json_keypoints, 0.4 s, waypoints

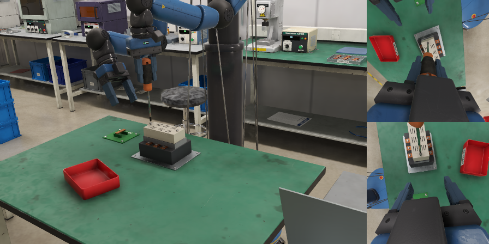R 516 -235 166, 32 45 -83, 92 -37 15, 76. L 554 -133 253, 1 2 -100, -61 79 1, 32. Base. Camera 1668 281 560, -90 -25 -36, -25 97 -5
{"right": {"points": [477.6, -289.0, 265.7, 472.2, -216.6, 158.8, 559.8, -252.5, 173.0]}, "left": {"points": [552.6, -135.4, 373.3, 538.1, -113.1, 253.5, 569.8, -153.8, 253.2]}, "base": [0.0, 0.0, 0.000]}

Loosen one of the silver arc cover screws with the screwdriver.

{"right": {"points": [477.5, -289.1, 265.8, 472.2, -216.5, 159.1, 559.7, -252.5, 173.1]}, "left": {"points": [551.3, -134.0, 369.4, 554.0, -123.2, 249.5, 553.2, -143.5, 249.4]}, "base": [0.1, 0.0, 0.000]}
